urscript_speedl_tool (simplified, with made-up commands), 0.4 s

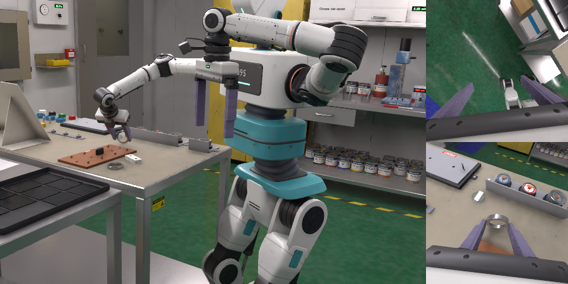R -372 473 1811, 14 76 63, 97 0 -23, 59. L 12 240 1066, 0 100 0, -53 0 85, 128. Base. Camera 512, 1 25 97, 100 -5 0

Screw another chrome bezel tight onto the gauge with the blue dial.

right: speedl(in_tool([0.005, 0.008, -0.003, -0.02, -0.66, 0.00]), a=5)
right: rq_move(158)
left: speedl(in_tool([0.000, 0.000, 0.000, 0.00, 0.00, 0.00]), a=5)
left: rq_move(0)
set_base([0.000, 0.000, 0.000])
